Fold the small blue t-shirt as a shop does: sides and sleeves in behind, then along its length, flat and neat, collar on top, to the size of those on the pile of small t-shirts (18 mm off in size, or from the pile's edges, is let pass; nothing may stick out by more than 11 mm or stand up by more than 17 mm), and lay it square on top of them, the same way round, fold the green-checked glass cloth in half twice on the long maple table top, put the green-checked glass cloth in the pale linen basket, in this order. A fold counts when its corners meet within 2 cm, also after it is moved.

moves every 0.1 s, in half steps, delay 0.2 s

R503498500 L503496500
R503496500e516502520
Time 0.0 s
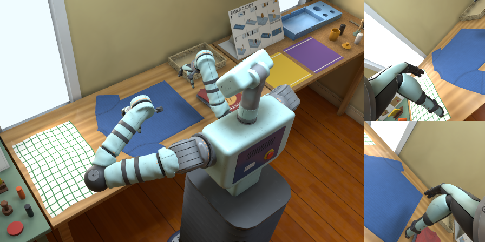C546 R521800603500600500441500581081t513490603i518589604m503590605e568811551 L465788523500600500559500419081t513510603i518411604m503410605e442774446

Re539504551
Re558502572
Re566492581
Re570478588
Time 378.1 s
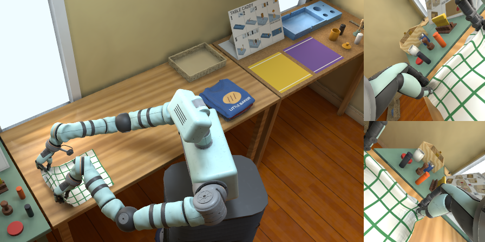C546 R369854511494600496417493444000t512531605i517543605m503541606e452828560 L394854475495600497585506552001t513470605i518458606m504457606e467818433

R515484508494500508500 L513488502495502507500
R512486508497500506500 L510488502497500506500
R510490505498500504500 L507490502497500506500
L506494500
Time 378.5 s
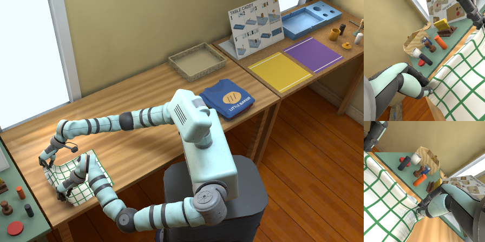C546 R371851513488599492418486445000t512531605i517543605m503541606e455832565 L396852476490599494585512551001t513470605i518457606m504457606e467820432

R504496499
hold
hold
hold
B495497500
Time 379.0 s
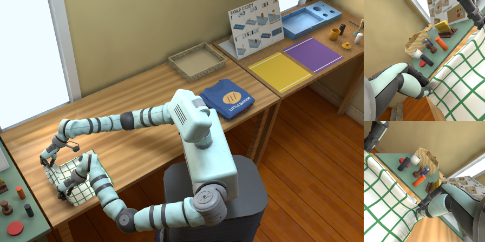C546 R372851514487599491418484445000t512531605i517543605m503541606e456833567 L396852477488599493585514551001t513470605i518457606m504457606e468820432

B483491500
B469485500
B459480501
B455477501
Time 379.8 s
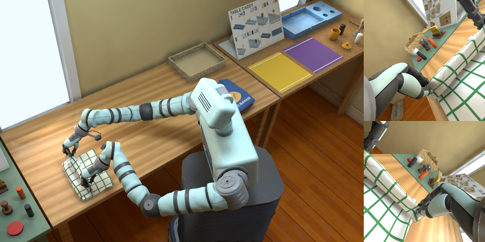C546 R395850530486599491418484445000t512531605i517543605m503541606e476833582 L419851493487599492585515551001t513470605i518457606m504457606e487820447

hold
hold
hold
hold
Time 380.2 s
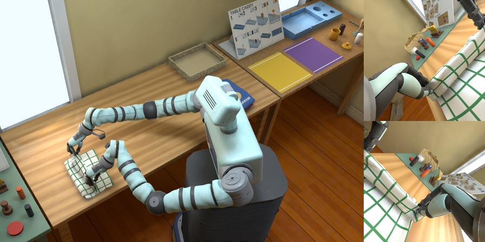C546 R397851531487599492418485445000t512531605i517543605m503541606e481832585 L421852494488599493585514551001t513470605i518457606m504457606e493820450

hold
hold
hold
hold
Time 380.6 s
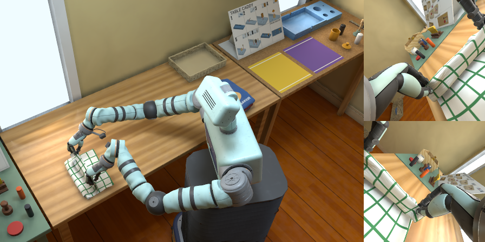C546 R397850532487599491418484445000t512531605i517543605m503541606e481833586 L422851495488599493585514551001t513470605i518457606m504457606e493820450

hold
hold
R507496502499500501500 L506496500499500501500
R508500503498500504500 L507500502498500504500
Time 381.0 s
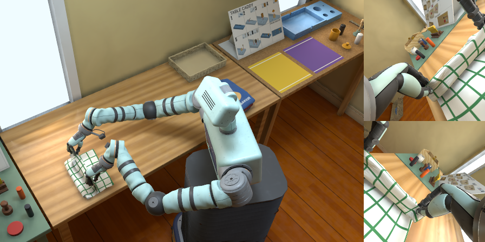C546 R397851532487599491418484445000t512531605i517543605m503541606e481833585 L421852495488599493585514551001t513470605i518457606m504457606e493820450

R510504505497502506500 L510502502497500506500
R513504505495502507500 L511502503495500507500
R514506506494502508500 L511504503495500510500
R512506508494502508500 L511506503495500510500
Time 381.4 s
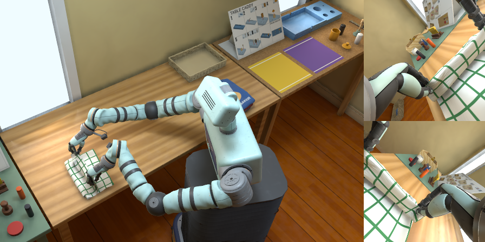C546 R398852533484598490418481446000t512531605i517542605m503541606e483834587 L422852495485598491584518551001t513470605i518457606m504457606e493821451

R514506506495502510500 L511506503494500508500
R513508505495502510500 L511506503494500508500
R510510505494502508500t502520493 L510506502495500510500
R510508505494502508500 L507508502495500510500
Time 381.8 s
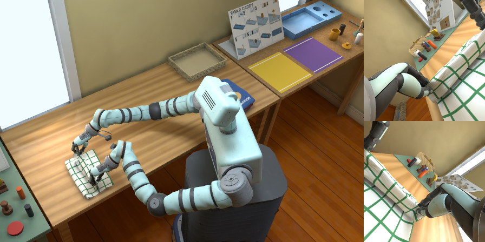C546 R401854534477596486419473448000t512531605i517542605m503541606e488839590 L424854496478597487583526550001t513470605i518457606m504457606e494823451

R508508503494502508500 L507508502494500508500
R507510502495500510500 L507508502494500508500
R507510502495500510500 L506508500495500510500
R507508502494500508500 L507510499495500510500
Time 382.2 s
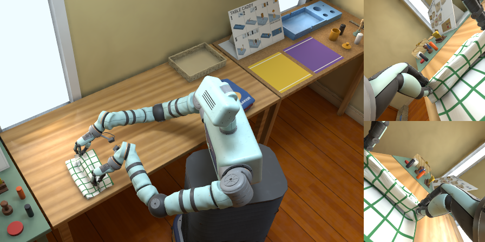C546 R402856535471594482420465451000t512531606i517543606m503541606e492843592 L425857497471594483581533549001t513470605i518457606m504457606e495826451

R504510502494500508500 L507510499494500508500
R504510502494500511500 L504510499494500508500
R506512500495500510500 L504512499495500510500
R504508499495500507500 L504510499497500508500
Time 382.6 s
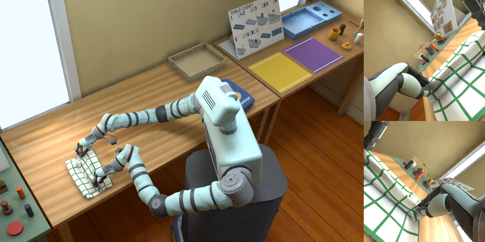C546 R402859536464591478423458452000t512531606i517543606m503541606e496847593 L425859497465591479578541547001t513470605i518457606m504457606e496828452

R503506500495500507500 L504506499497500506500
R503504500 L503504497497500503500
L503502497
hold
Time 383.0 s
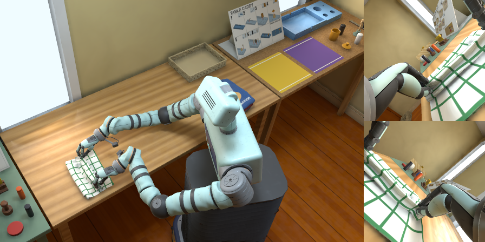C546 R403862536459588475426452454000t512531606i517543606m503541606e500849593 L425862497460589476576546546000t513470605i518457606m504457606e497829452

hold
R500496497503500494500 L503496497504500496500
R500494497507500490500 L504494499507500490500
R501492499509500489500 L503492497508500488500e493488495
R501492499508500488500 L501490499508500488500
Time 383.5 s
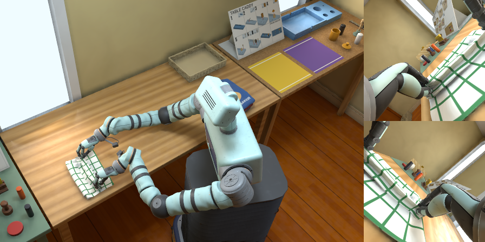C546 R403862536461588475425453453000t512531606i517543606m503541606e499849593 L426862497461589477577545546000t513470604i518457606m504457606e497829452

R501492499508500488500 L503490500508500488500
R501492499508500488500 L504492499508500488500
R501494499 L504494499
hold
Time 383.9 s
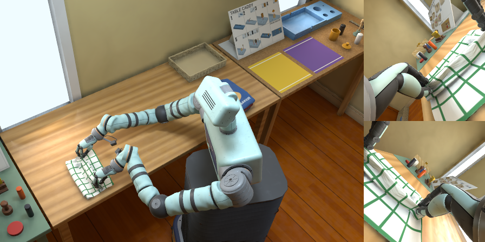C546 R403861536469593481421463451000t512531606i517543606m503541606e496846593 L426861498470594482580535548001t513470605i518457606m504457606e496827452

hold
R504494502503500497500t502519493 L504494499503500497500t501485495m500505497
R507492502505500493500t501511496i500497498m500500498 L506492500505500493500t500491497i499503498m500500498
R508490503509500489500t501496499i501510501m500514501 L510492502506500489500t500504499i500490500m500489499
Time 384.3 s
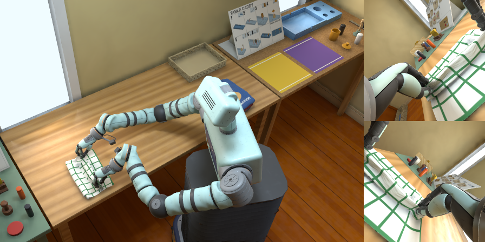C546 R403861536472594482420467450000t512531606i517543606m503541606e494845592 L426861498473595484582531549001t513470605i518457606m504457606e496827452

R508490503511500485500t500486499i501519500m500517500 L511490503509500486500t500513500i500483500m500482500
R507488502511500485500t500484499i500520499m500518499 L508490500511500485500t500515500i500481499m500486500
R504488499511500485500i500514498 L504490499511500485500m500489500
R503490497511500482500t500494500 L501488499511500485500t500505500i500494500m500495500
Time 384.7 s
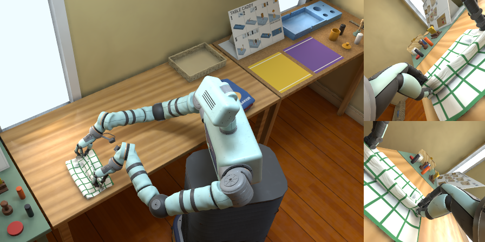C546 R404860537480597488418476449010t513528605i518549607m503552606e492842593 L428860499481598488584522550012t513473604i518449606m504447605e496827452

R502488496511500482500i500502500 L501488499512500484500m500498500
R500488494512500484500 L500490497511500482500
R497488494512500484500 L499490496509500483500i500501500
R496488493511500485500 L497490494511500485500
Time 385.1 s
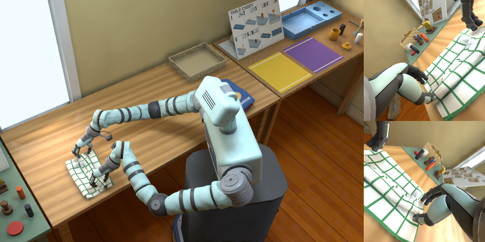C546 R405859537493600495415491447034t512516605i518563605m503563605e486837591 L428858499494600497586507551035t513484604i518437605m504437605e495826452

R495488491511500485500 L497490494511500485500e490480501
R493490490511500482500 L496490496511500485500
R492490488511500482500 L493490493511500485500
R489488488511500485500 L492490491508500485500
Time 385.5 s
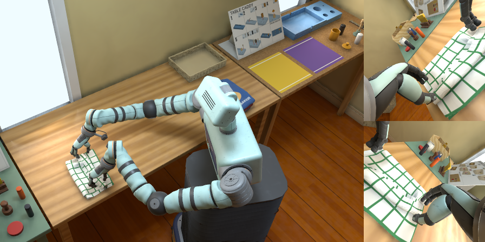C546 R404857536505600504415506447035t512516605i518563605m503563605e480831586 L427857499507600504585492551034t513484604i518437605m504437605e494823452

R489490488510500488500 L492490491509500486500
R492492488509500489500 L495492494507500490500
R495492491506500492500 L497494494505500493500
L499494496
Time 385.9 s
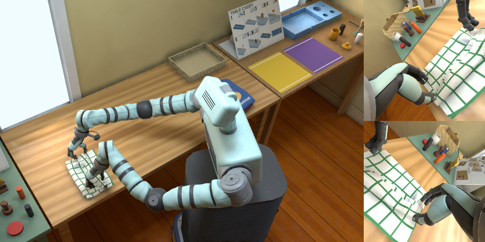C546 R401856534518598511417521448035t512516605i518563605m503563605e474824577 L425855497519598511584478550034t513484604i518437605m504437605e492819454

L501496499501500499500
hold
L504496499
Lt500503500i500497500m500497500
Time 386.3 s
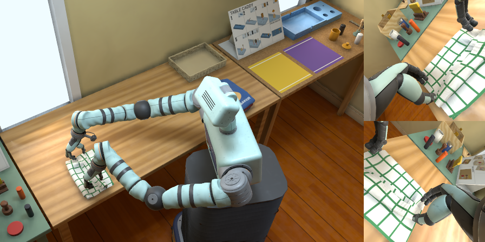C546 R400855533522597514418526449035t512516605i518563605m503563605e473821574 L424855497522597513583474550034t513484604i518437605m504437605e492817455

R503496497 L506496497500500503500t500508500i500491500m500491500
L508496500500498506500t500508500
L511496500500498508500
L513496499497498511500
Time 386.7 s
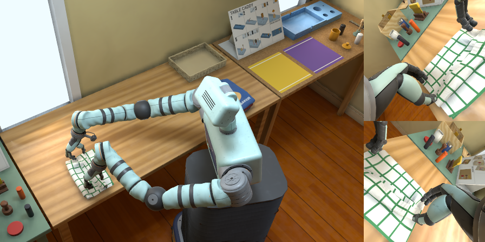C546 R400855533522597514418526449035t512516605i518563605m503563605e473821574 L425855497521597513583475550044t513489604i518432605m504432605e492818454

L514498501498496513500
R501498499 L515498502499496514500
L514498501498496515500
R503498497 L513498502499496514500
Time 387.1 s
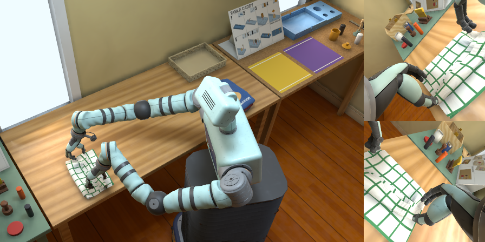C546 R400855533522597514418526449035t512516605i518563605m503563605e473821574 L427855498512598513584483552051t513492604i518429605m504429605e493821452

R503498497 L513500502498496513500
R502498496 L511500500497496514500
R502498496 L511502500499496514500
L513502499499496514500
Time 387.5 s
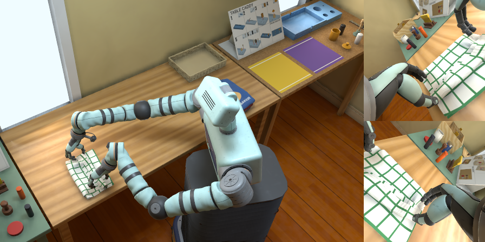C546 R400856533522597514418526449035t512516605i518563605m503563605e473821574 L428856498501599511583493555051t513492604i518429605m504429605e495825449

R501500499 L510502499498496515500
R500500497 L510502499498496513500
R502502496 L508504500500496511500
R502504496 L508508500498498510500e502504493
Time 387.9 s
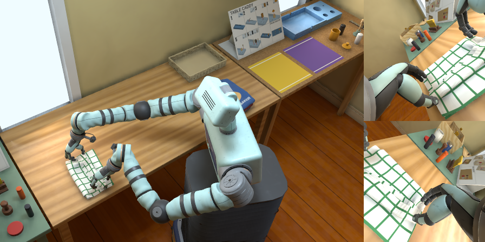C546 R399856532522597514418526449035t512516605i518563605m503563605e472820573 L430857498489599510582503557051t513492604i518429605m504429605e497829447

R502510496 L507518499e502502493
R502514496 L506526497e504504496
R501516499 L504526499
R501512499 L503522497
